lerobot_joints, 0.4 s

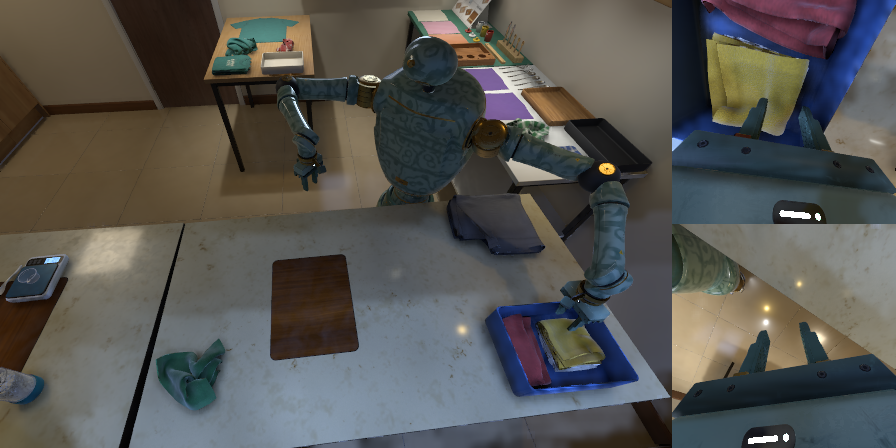R joints 109 55 -101 117 123 -101 2, 461 -243 149, 0 0 -100, 100 1 0, 43. L joints 63 97 -72 77 116 -72 -45, 364 702 82, 12 11 -99, -71 -69 -16, 45. Torso joints 241. Base. Camera 1054 366 981, -48 -39 -79, -62 78 -1
{"right_j1.pos": 109.4, "right_j2.pos": 54.8, "right_j3.pos": -101.0, "right_j4.pos": 116.8, "right_j5.pos": 122.5, "right_j6.pos": -101.0, "right_j7.pos": 2.1, "right_grip.pos": 39, "left_j1.pos": 62.8, "left_j2.pos": 96.8, "left_j3.pos": -72.4, "left_j4.pos": 76.9, "left_j5.pos": 115.6, "left_j6.pos": -72.1, "left_j7.pos": -45.1, "left_grip.pos": 41, "t1.pos": 241.0, "forward.pos": 0.0, "left.pos": 0.0, "turn_left.pos": 0.0}

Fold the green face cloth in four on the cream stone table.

{"right_j1.pos": 109.4, "right_j2.pos": 54.8, "right_j3.pos": -101.0, "right_j4.pos": 116.8, "right_j5.pos": 122.5, "right_j6.pos": -101.0, "right_j7.pos": 2.1, "right_grip.pos": 39, "left_j1.pos": 64.8, "left_j2.pos": 101.2, "left_j3.pos": -64.8, "left_j4.pos": 81.6, "left_j5.pos": 118.8, "left_j6.pos": -84.0, "left_j7.pos": -39.5, "left_grip.pos": 41, "t1.pos": 241.0, "forward.pos": 0.0, "left.pos": 0.1, "turn_left.pos": 0.0}
